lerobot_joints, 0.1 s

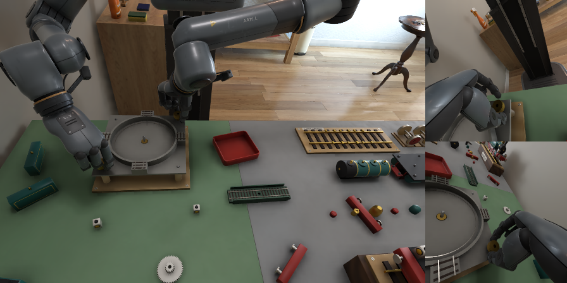R joints 6 46 -12 113 56 -67 -14, 535 -269 79, 0 -1 -100, 77 64 0, 9, tips 16 28 123, 25 62 125, 6 45 63, -13 42 57. L joints 76 28 -84 98 115 -68 -81, 373 -85 80, 1 -1 -100, 90 43 0, 18, tips 17 -23 123, 26 -70 125, 6 -43 75, -13 -40 67. Torso joints 687. Base. Camera 903 -113 510, -68 18 -71, 17 98 9
{"right_j1.pos": 5.6, "right_j2.pos": 46.1, "right_j3.pos": -12.0, "right_j4.pos": 112.9, "right_j5.pos": 56.0, "right_j6.pos": -66.6, "right_j7.pos": -14.0, "right_grip.pos": 9, "right_thumb_x.pos": 15.7, "right_thumb_y.pos": 28.4, "right_thumb_z.pos": 123.1, "right_index_x.pos": 24.9, "right_index_y.pos": 62.5, "right_index_z.pos": 124.8, "right_middle_x.pos": 5.6, "right_middle_y.pos": 44.8, "right_middle_z.pos": 63.0, "right_ring_x.pos": -13.5, "right_ring_y.pos": 42.0, "right_ring_z.pos": 56.7, "left_j1.pos": 75.7, "left_j2.pos": 28.4, "left_j3.pos": -83.7, "left_j4.pos": 98.3, "left_j5.pos": 114.8, "left_j6.pos": -67.5, "left_j7.pos": -80.6, "left_grip.pos": 18, "left_thumb_x.pos": 16.6, "left_thumb_y.pos": -22.6, "left_thumb_z.pos": 123.4, "left_index_x.pos": 25.6, "left_index_y.pos": -69.9, "left_index_z.pos": 125.1, "left_middle_x.pos": 5.6, "left_middle_y.pos": -43.3, "left_middle_z.pos": 74.9, "left_ring_x.pos": -13.1, "left_ring_y.pos": -40.1, "left_ring_z.pos": 66.5, "t1.pos": 686.8, "forward.pos": 0.0, "left.pos": 0.0, "turn_left.pos": 0.0}

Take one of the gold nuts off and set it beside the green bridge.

{"right_j1.pos": 15.0, "right_j2.pos": 49.0, "right_j3.pos": -13.5, "right_j4.pos": 102.2, "right_j5.pos": 78.5, "right_j6.pos": -75.4, "right_j7.pos": -45.6, "right_grip.pos": 0, "right_thumb_x.pos": 20.5, "right_thumb_y.pos": 42.3, "right_thumb_z.pos": 119.1, "right_index_x.pos": 24.1, "right_index_y.pos": 47.6, "right_index_z.pos": 120.0, "right_middle_x.pos": 5.6, "right_middle_y.pos": 44.9, "right_middle_z.pos": 63.0, "right_ring_x.pos": -13.5, "right_ring_y.pos": 43.0, "right_ring_z.pos": 56.7, "left_j1.pos": 78.2, "left_j2.pos": 18.5, "left_j3.pos": -83.8, "left_j4.pos": 88.8, "left_j5.pos": 115.7, "left_j6.pos": -84.8, "left_j7.pos": -102.6, "left_grip.pos": 19, "left_thumb_x.pos": 16.7, "left_thumb_y.pos": -22.2, "left_thumb_z.pos": 123.4, "left_index_x.pos": 25.6, "left_index_y.pos": -69.9, "left_index_z.pos": 124.3, "left_middle_x.pos": 5.6, "left_middle_y.pos": -43.3, "left_middle_z.pos": 75.1, "left_ring_x.pos": -13.1, "left_ring_y.pos": -40.1, "left_ring_z.pos": 66.6, "t1.pos": 686.7, "forward.pos": 0.0, "left.pos": 0.0, "turn_left.pos": 0.0}
